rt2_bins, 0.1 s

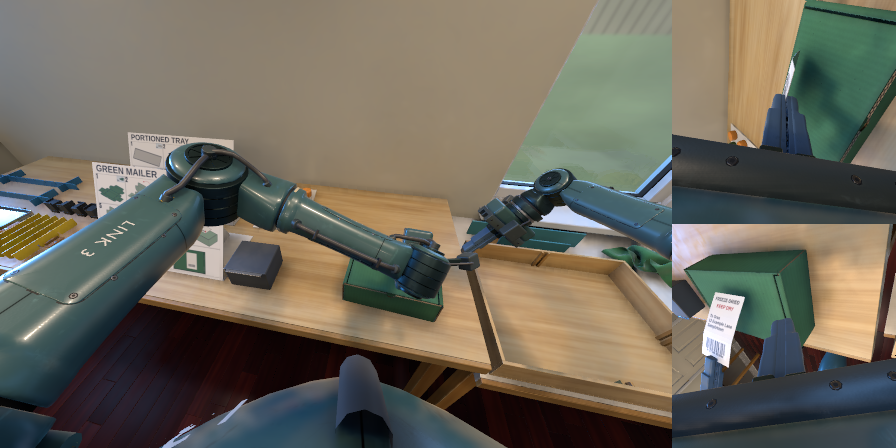R 539 -292 153, -10 59 -80, -16 -81 -57, 0. L 479 -128 184, 74 -16 -65, -64 12 -76, 0. Base. Camera 113 7 583, 75 6 -66, 8 -100 0

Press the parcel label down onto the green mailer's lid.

0 128 128 128 128 128 128 255 128 128 128 128 128 128 254 128 128 128
